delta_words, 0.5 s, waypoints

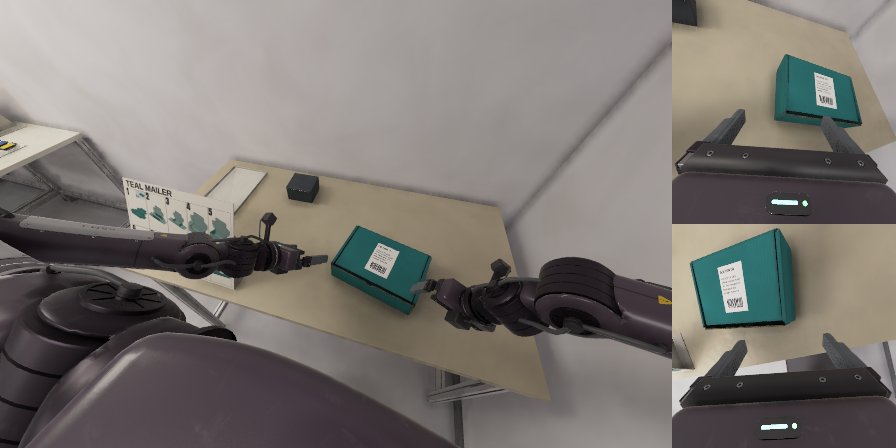R 239 527 209, -16 91 37, 82 33 -47, 110. L -81 531 356, 58 65 49, 79 -32 -52, 110. Base. Head 26 49. Camera 715, 0 75 66, 100 0 0

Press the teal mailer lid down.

R right 2 up 4 near 5 cw 1 tipright 1 L left 4 up 4 away 1 tipnear 1 ccw 2 tipleft 1 B500500500
